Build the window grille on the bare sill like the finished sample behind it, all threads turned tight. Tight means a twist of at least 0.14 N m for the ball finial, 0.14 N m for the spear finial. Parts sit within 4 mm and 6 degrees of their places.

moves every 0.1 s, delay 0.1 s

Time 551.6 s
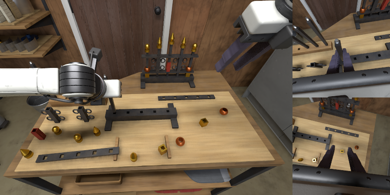C546 R556556333495591542599500513045e620500260 L463596346498577564600500503012e393534284 E497546

L500501500
L500503500
L499504500501499500500
L499504500
L500505500500500500500
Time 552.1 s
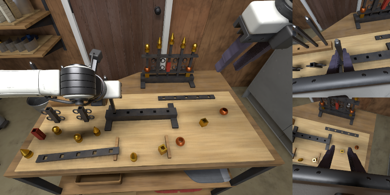C546 R556556332495591542599500513045e620500260 L463597346497576565600500504012e393536284 E497546

L500505500
L500505500
L500504499
L500504500
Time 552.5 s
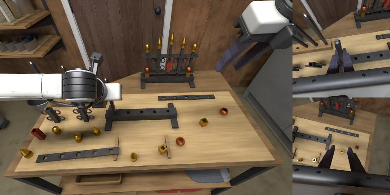C546 R556556333495591542599500513045e620500260 L463600346497577564600500504012e393537284 E497546

L501504500
L501505500
L500505500
L500505500
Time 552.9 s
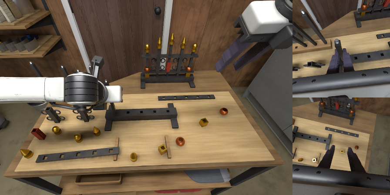C546 R556556333495591542599500513045e620500260 L463601346497576564600500504012e393538284 E497546

L500505500
L500505500
L500504500
L500504500
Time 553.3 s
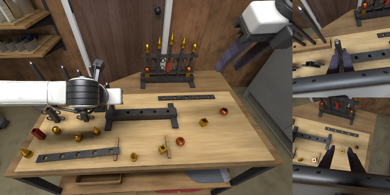C546 R556556333495591542599500513045e620500260 L463604346497576564600500504012e393539284 E497546

L500505500
L500504500
hold
hold
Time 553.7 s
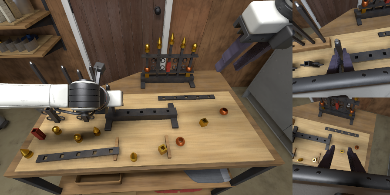C546 R556555333495591542599500513045e620500260 L463606346497576564600500504012e393540284 E497546

L500501500500500500512
hold
hold
hold
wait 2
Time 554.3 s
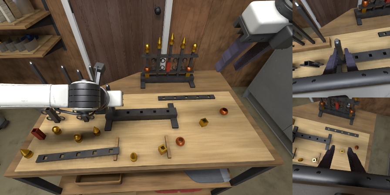C546 R556556333495591542599500513045e620500260 L463606346497576564600500504024e393540284 E497546

L500494495e498495499
L500483486e496488498
L497477476500500500514e493486494
L491477468e487488489
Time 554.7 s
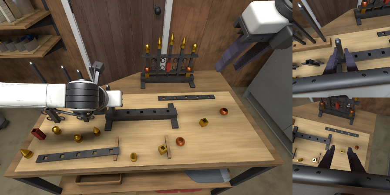C546 R556556333495591542599500513045e620500260 L463603343497576564600500504024e393538284 E497546

L480482469e477492480
L468487476e469493470
L461492491e466496464
L458497510e471499464
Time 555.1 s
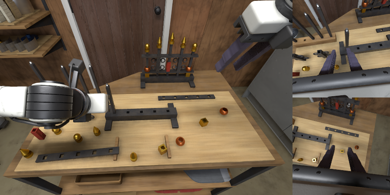C546 R556555333495591542599500513045e620500260 L455594331498576565600500504038e383534275 E497546

L461500526e478501471
L465500536e488501482
L471500541e495499493
L477501543e501500502
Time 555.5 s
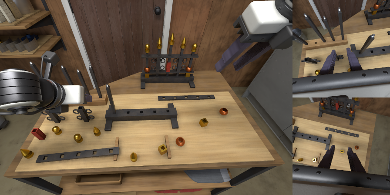C546 R556556333495591542599500513045e620500260 L437594342498577564600500504038e373534262 E497546

L482500540e505499507
L486499533
L491499521
L497499509
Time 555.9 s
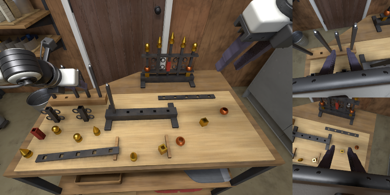C546 R556555333495591542599500513045e620500260 L430593357497577564600500504038e375533265 E497546

L500500501
hold
hold
L500511509
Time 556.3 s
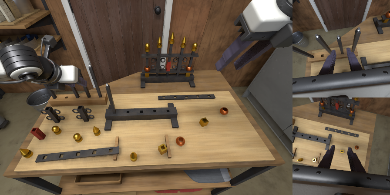C546 R556555333495591542599500513045e620500260 L429593359497577564600500504038e375533265 E497546

L499521517500499500500
L499524520
L500521518
L500516513
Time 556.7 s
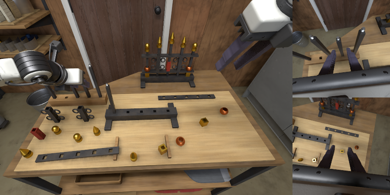C546 R556555332495591542599500513045e620500260 L429600365497577564600500505038e378536269 E497546

L500511509
L500505505
L500502502
hold
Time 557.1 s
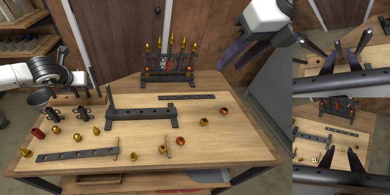C546 R556555332495591542599500513045e620500260 L429605369497577564600500505038e380538272 E497546

L499500500500500500462
hold
hold
hold
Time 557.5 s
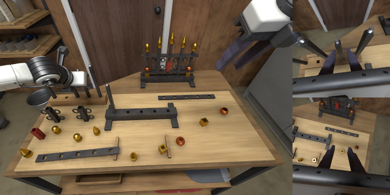C546 R556555333495591542599500513045e620500260 L428605369497577564600500505016e380538272 E497546

hold
hold
L500497500
L500486500
L501472500
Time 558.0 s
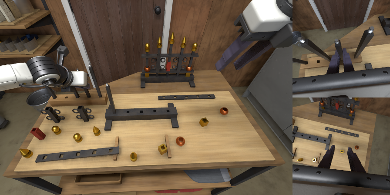C546 R556555332495591542599500513045e620500260 L428605369497577564600500505012e380538272 E497546

L501468500e499483498
L500472500e499485498
L501484500
hold
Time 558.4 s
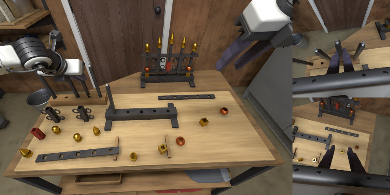C546 R556555333495591542599500513045e620500260 L428593369497577564600500505012e379533271 E497546

L500499500
hold
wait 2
L504486494500502500500
L510474486500506500500
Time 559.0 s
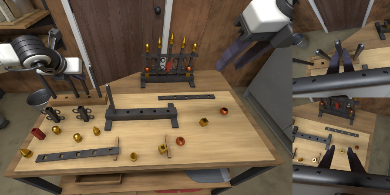C546 R556555332495591542599500513045e620500260 L429592369497577564600500505012e379532270 E497546

L520475472500511500500
L528484460500516500500
L531488455500518500500
L533488453500519500500e488494480
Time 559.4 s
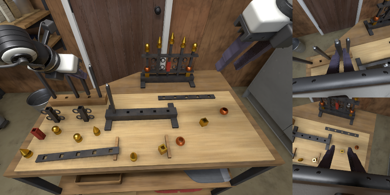C546 R556555333495591542599500513045e620500260 L438583355509576564599500486012e374530263 E497546

L535488454500520500500
L537490455499520500500
L542492459499520500500
L547493465500520500500
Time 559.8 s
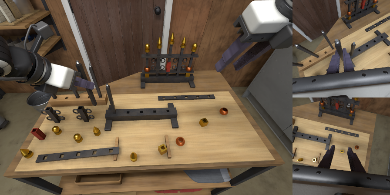C546 R556555333495591542599500513045e620500260 L451579338524576560592500461012e371529258 E497546

L552495472500520500500
L556497478500520499500e517492525
L557499483499520499500e523491530
L557500486500520500500e528494533
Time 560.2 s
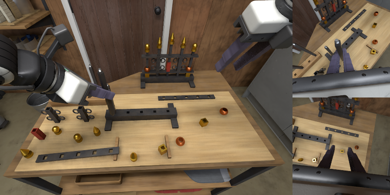C546 R556555332495591542599500513045e620500260 L473577325541577550577501436012e376527265 E497546

L557502491500520500500e531499534
L556504497500520499500e534503533
L553509509500521499500e535507531
L548513520500522499500
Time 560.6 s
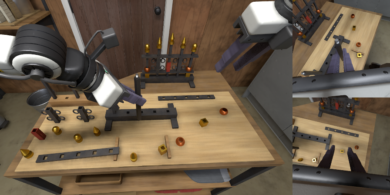C546 R556556332495591542599500513045e620500260 L501579322555577532551500414012e393526283 E497546

L541517529500521499500
L534519536501519499500
L530521540501518500500
L527521539501517500500
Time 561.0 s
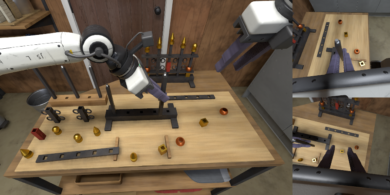C546 R556556332495591542599500513045e620500260 L517585333562577516525499403012e406533292 E497546

L520522528501513499500
L511521517501508499500
L504513509
hold
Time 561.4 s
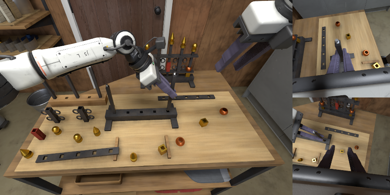C546 R556556332495591542599500513045e620500260 L526595345564576503505500400012e423543297 E497546

hold
hold
hold
L499500500
hold
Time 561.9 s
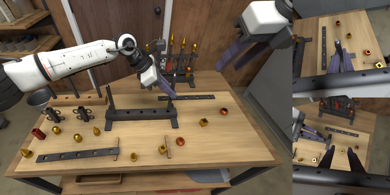C546 R556556333495591542599500513045e620500260 L526596346564576503505500400012e423544297 E497546

L499500500
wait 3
L500500500
L500503500
L500505500
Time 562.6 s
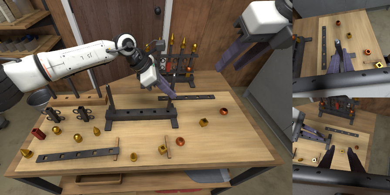C546 R556556333495591542599500513045e620500260 L526596346564576503505500400012e423544297 E497546

L500505500
L500505500
L500505500500501501500
L500505500
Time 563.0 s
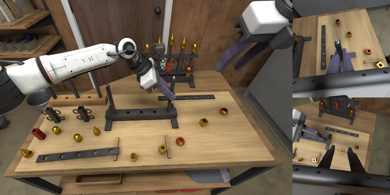C546 R556556333495591542599500513045e620500260 L526599346564577503504500400012e424546297 E497546

L500505500500500500500
L499506500
L499505500
L500505500
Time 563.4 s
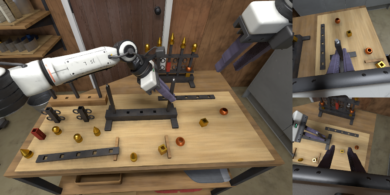C546 R556556333495591542599500513045e620500260 L526601346564577503504500400012e424547297 E497546

L500505500
L500505500
L500505500
L500505500
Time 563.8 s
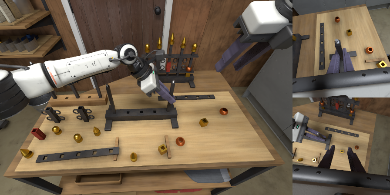C546 R556556333495591542599500513045e620500260 L526604346564577503504500400012e424548297 E497546

L500505500
L500504500
hold
hold
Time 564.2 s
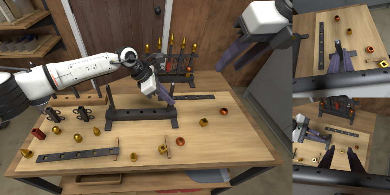C546 R556556333495591542599500513045e620500260 L526606346564577503504500400012e424549297 E497546

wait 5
R502516498501499500506 L501500500500500500512
R505533497502497501500
R507544496502496501500e519533497
R508548496503495501500
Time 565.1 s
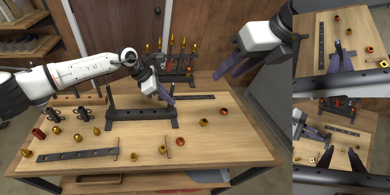C546 R557565332493590543599500515051e623504259 L526606346564577503504500400014e425549297 E497546

R507551495503495501500e517538493
R507551494503495501500e514536491 L498499499
R507551495503495501500e512535490 L490489499
R507551495503495500500e511532489 L481479499500500500518
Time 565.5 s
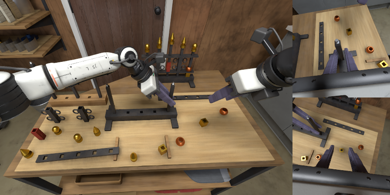C546 R560587330489588547597501523051e630520257 L526605345564577502504500400024e424549297 E497546

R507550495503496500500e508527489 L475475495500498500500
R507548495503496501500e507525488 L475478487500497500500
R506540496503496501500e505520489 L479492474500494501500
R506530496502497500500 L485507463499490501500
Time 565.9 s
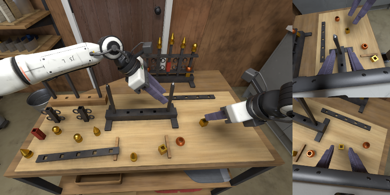C546 R563609327484586549596501529051e633533252 L516596342564577506508501400042e413544295 E497546

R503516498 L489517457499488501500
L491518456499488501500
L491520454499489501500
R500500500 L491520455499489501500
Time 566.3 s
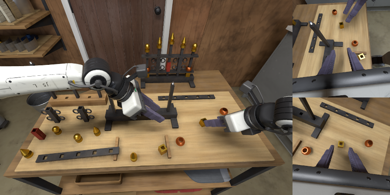C546 R564614327484585550595500531051e634536251 L510603321560578518527501404042e398541288 E497546

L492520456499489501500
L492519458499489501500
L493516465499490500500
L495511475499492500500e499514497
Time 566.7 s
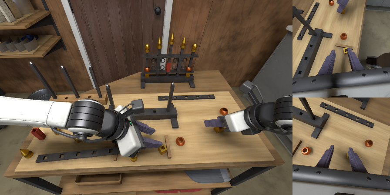C546 R564614327484585550595500531051e634536251 L507611303556579526542500409042e394548284 E497546

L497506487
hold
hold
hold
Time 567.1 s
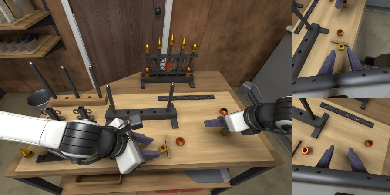C546 R564615327484585550595500531051e634536251 L506613299555579528546500411042e395550284 E497546

R513500492502500501500
R526501484504500502500
R536502479506500502500
R538502478506500501500
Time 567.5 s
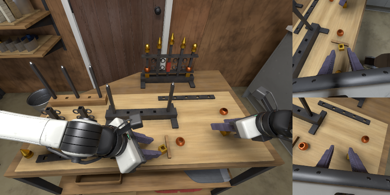C546 R572615323482583553595501531051e636539240 L506613299555579528545500411042e395549284 E497546

R533501481505500501500
R525500485503500501500 L500500500
R514500492502500501500
hold
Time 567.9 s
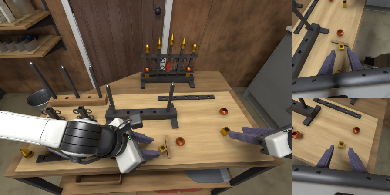C546 R585615315481579559595500531051e636544214 L506613299555579528545500411042e395549284 E497546

hold
hold
R496511508499500499500
R492522516
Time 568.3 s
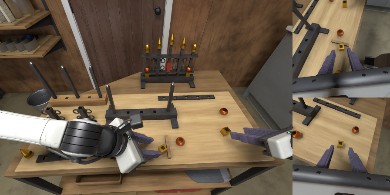C546 R585616315481578559595500531051e635544212 L506613299555579528545500411042e395549284 E497546

R491525519e505492544
R493522516499500500500e502492539
R495518512
R497513509
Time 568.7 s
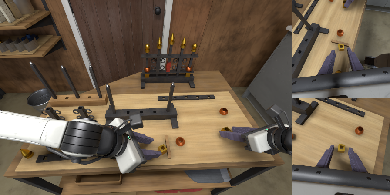C546 R581627323481579558595500531051e637541232 L506613299555579528545500411042e395549284 E497546

R498506504
R499501501
hold
R500500500500500500460
R500500500500500500460
R500500500500500500460
hold
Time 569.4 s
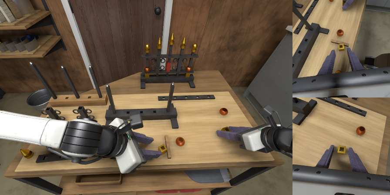C546 R581628324481579558595500531051e637541234 L506613299555579528545500411042e395549284 E497546

hold
R500500500500500500466
hold
hold
